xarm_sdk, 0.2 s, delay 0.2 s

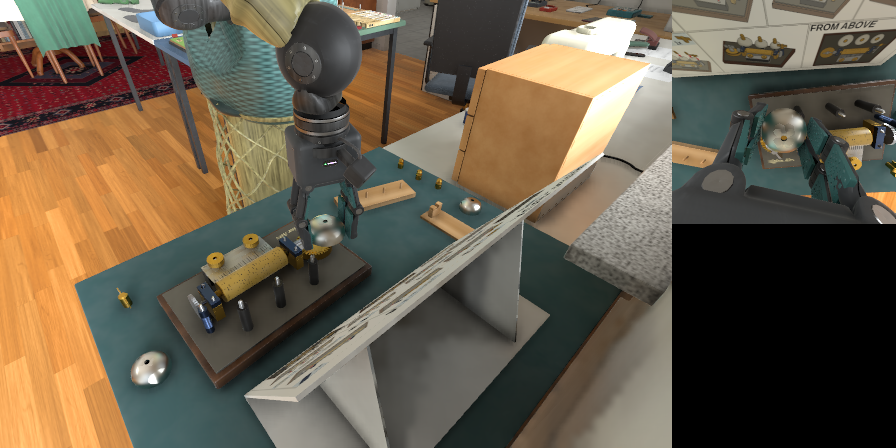R 719 -191 133, 0 0 -100, -14 -99 0, 53. Base. Camera 1069 -358 470, -67 35 -65, 47 88 -1
arm.set_servo_cartesian([719.0, -190.7, 133.4, -179.8, -0.1, -8.2])
arm.set_gripper_position(400)
base.move(0.0, 0.0, 0.0)

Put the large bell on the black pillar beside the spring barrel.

arm.set_servo_cartesian([723.2, -217.5, 119.1, -179.7, -0.6, -0.5])
arm.set_gripper_position(361)
